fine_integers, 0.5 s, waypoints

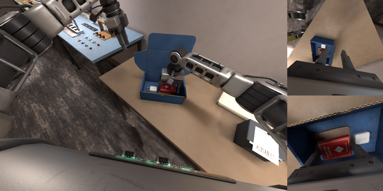R 499 -77 843, 0 0 -100, -1 100 0, 91. L 571 174 1042, 0 -24 -97, 100 0 0, 40. Base. Head 9 55. Camera 112 11 1285, 57 9 -82, 16 -99 0
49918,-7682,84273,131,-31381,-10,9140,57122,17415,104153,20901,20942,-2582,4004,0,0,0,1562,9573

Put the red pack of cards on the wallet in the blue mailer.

49884,-7702,84030,163,-31389,-8,10141,57107,17440,104158,20896,20940,-2585,4004,-4,9,3,1562,9563
